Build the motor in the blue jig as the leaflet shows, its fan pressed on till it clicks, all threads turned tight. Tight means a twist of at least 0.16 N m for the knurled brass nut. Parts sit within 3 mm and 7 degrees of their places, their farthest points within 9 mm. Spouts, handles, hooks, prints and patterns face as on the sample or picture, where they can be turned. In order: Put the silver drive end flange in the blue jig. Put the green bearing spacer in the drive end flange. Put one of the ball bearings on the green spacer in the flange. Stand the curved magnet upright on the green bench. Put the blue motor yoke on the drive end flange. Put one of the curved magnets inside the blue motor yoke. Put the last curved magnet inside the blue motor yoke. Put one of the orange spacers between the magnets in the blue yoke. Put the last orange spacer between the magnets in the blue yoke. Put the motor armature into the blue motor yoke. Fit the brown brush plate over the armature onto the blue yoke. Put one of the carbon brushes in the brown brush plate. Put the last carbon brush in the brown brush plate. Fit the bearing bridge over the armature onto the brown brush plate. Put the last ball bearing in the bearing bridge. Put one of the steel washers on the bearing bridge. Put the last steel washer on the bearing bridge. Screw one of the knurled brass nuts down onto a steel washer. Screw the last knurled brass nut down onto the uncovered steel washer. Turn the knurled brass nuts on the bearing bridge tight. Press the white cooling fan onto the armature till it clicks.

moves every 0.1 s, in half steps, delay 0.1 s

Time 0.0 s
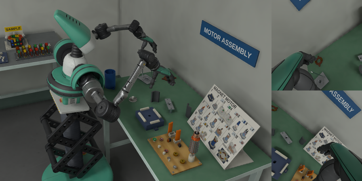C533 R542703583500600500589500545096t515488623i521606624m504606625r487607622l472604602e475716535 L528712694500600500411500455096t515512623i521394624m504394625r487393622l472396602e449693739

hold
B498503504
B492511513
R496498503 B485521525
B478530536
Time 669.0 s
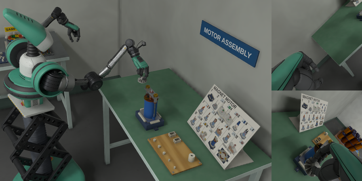C533 R521727638500600499568499427007t514538623i524557624m505563624r490543556l478542551e443736637 L400707726499600499403499474008t515469624i515437626m507456574r490460566l478461559e318712748

R538442421500488500500
R540444421500488498500
R541456419500486498500
R540476421500484500500
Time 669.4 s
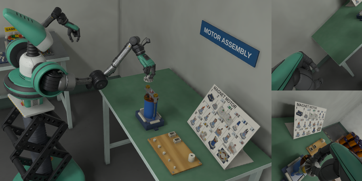C533 R529715621500600499574500433007t514538623i524557624m505563624r490543556l478542551e452728629 L400707726499600499403499474008t515469624i515437626m507456574r490460566l478461559e318712748

R525520448500486500500i497488496m501489496
R510556478500490498500e494552481
R502558498500494498500e489554486
R498538500
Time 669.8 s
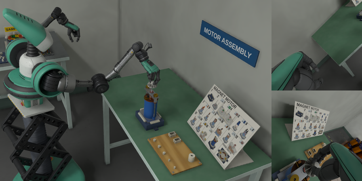C533 R533721611500600499580500441007t514537623i524557625m506563624r490543556l478542551e455731623 L400707726499600499403499474008t515469624i515437626m507456574r490460566l478461559e318712748

R498516500
hold
hold
R498506500500500498500
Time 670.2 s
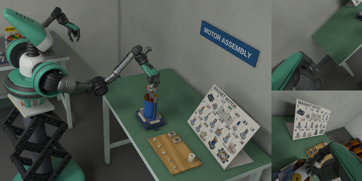C533 R533724611500600499581499441007t514537623i524557625m507563625r490543556l478542551e454735622 L400707726499600499403499474008t515469624i515437626m507456574r490460566l478461559e318712748

R496512501499500496500
R496516501
R498514500500500498500
R498514500
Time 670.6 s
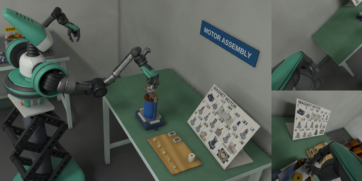C533 R533726611502600499581498441007t514537623i524557625m507563625r490543556l478542551e452738622 L400707726499600499403499474008t515469624i515437626m507456574r490460566l478461559e318712748

R498514500
R500512500
R500508500
hold
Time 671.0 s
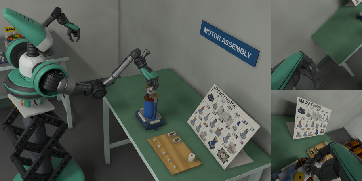C533 R533729611502600499581497441007t514537623i524557625m507563625r490543556l478542551e451740622 L400707726499600499403499474008t515469624i515437626m507456574r490460566l478461559e318712748

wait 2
R500504500
R500508500
R500512498
R500518498
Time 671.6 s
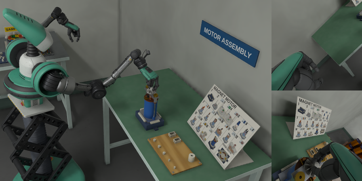C533 R533730611503600498581497441007t514537623i524557625m507563624r490543556l478542551e451741622 L400707726499600499403499474008t515469624i515437626m507456574r490460566l478461559e318712748

R502526500t505520492m499489495
R502532500
R502534500t504521491i498490496m499490496
R504536497
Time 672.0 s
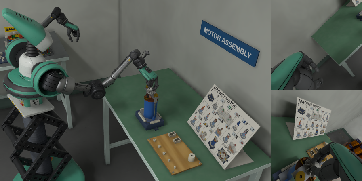C533 R532730612504600499581496441007t514537623i524557625m506563624r490543556l478542551e450742622 L399707726499600499403499474008t515469624i515437626m507456574r490460566l478461559e318712748

R504536497
hold
hold
R504538499
R504540499
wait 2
R506534497
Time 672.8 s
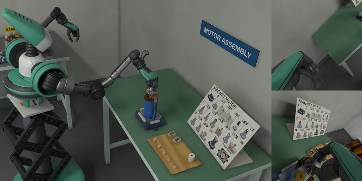C533 R532730612505600499581495441007t515538623i524557625m505564624r490543556l478542551e450743622 L399707726499600499403499474008t515469624i515437626m507456574r490460566l478461559e318713748

R506526497
R504516499
R504506499
R502500500
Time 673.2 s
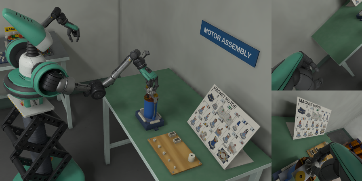C533 R532730612503600499581496441007t514538623i524557625m505563624r490543556l478542551e450742622 L400707726499600499403499474008t515469624i515437626m507456574r490460566l478461559e318713748

R502494500
R500492498
hold
Rt503522491i497489496m500489496
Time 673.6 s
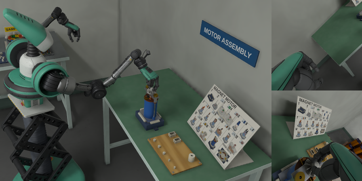C533 R533730611502600498581497441007t515538623i524557625m505563625r490543556l478542551e451741622 L400707726499600499403499474008t515469624i515437626m507456574r490460566l478461559e318713748

R498494500
Rt502517494i498491497m500492497
R498496500t501506498i500497499m500497499
R498498500t501500500i501500500m500501500
Rt501499500i500502500
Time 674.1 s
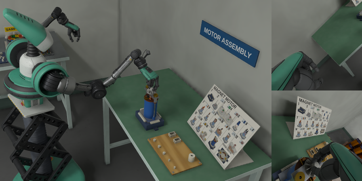C533 R533730611502600498581497441009t514537624i524557625m505564625r490543556l478542551e451741622 L400707726499600499403499474008t515469624i515437626m507456574r490460566l478461559e318712748

Rt500499499m500502499
Rt500498499i500502499m500502499
Rt500496500i500504500m500504500
Rt500497500i500504500
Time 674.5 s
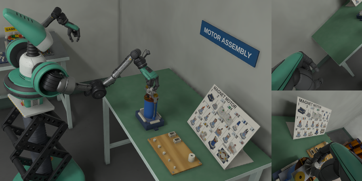C533 R533729612502600498581497441013t514535623i524560625m505566624r490543556l478542551e451741622 L400707726499600499403499474008t515469624i515437626m507456574r490460566l478461559e318712748

Rt500496500i500505500m500501500r500499502l500499501
Rt500496501m501499500r500498504l501498503
Rm501497500r500497505l501498506
Rt501498501r500499506l500500504
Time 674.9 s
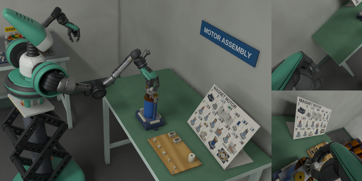C533 R533729611502600498581497441022t514530624i524565625m506568625r490541559l478540553e451741622 L400707726499600499403499474008t515469624i515437626m507456574r490460566l478461559e318712748

Rt501499500i499500500l500500502
Rr500500504l500500502
R500488500t500499500r500500502
R500472500r500500502
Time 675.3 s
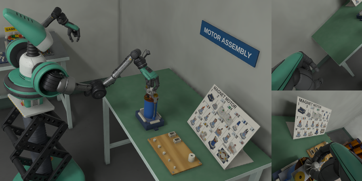C533 R533729611502600498581497441022t515528624i524566625m506566625r490540565l478540557e451741622 L400707726499600499403499474008t515469624i515437626m507456574r490460566l478461559e318712748

R500452500l501500501
R500436500
R500422500
R498416498l500499501
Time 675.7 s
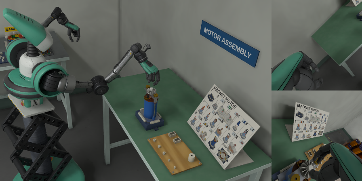C533 R533718612502600499581497441023t515528624i524566625m506566625r490540566l479540559e454734623 L400707726499600499403499474008t515469624i515437626m507456574r490460566l478461559e318712748

R498434500500498498500
R500458500
R500480500500500500500
hold
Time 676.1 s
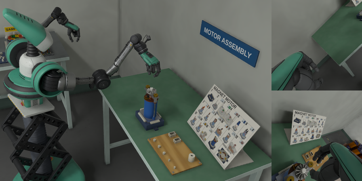C533 R533706612503600498581497442023t515528624i524566625m506566625r490540566l479539560e457724623 L400707726499600499403499474008t515469624i515437626m507456574r490460566l478461559e318712748

hold
hold
hold
hold
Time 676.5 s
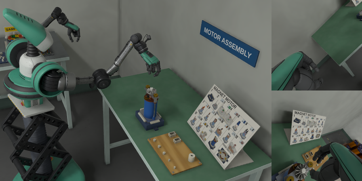C533 R533706612502600499581497441023t515528624i524566625m506566625r490540566l479539560e457723623 L400707726499600499403499474008t515469624i515437626m507456574r490460566l478461559e318712748

hold
hold
hold
hold
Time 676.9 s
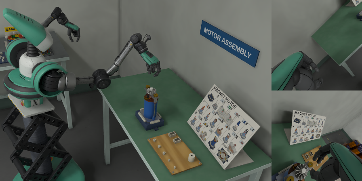C533 R533706612502600499581497441023t515528624i524566625m506566625r490540566l479539560e457723623 L400707726499600499403499474008t515469624i515437626m507456574r490460566l478461559e318712748

done
